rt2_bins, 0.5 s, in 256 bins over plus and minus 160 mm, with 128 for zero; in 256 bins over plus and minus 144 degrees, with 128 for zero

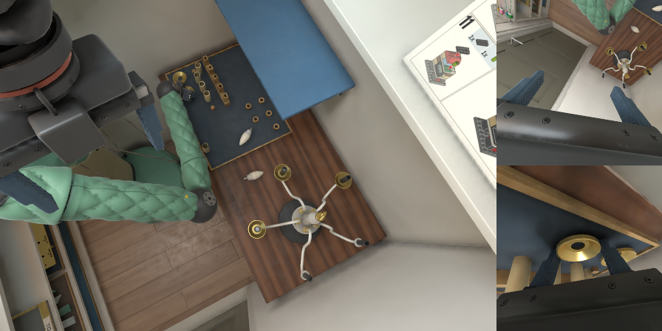R 411 278 27, 23 44 -86, -88 47 0, 65. L 464 -316 933, -6 -28 -96, 83 51 -20, 110. Base. Camera 601 -400 1215, 5 24 -97, 99 -11 2

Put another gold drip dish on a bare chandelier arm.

0 129 123 146 128 128 128 116 128 128 128 128 128 128 0 128 128 128
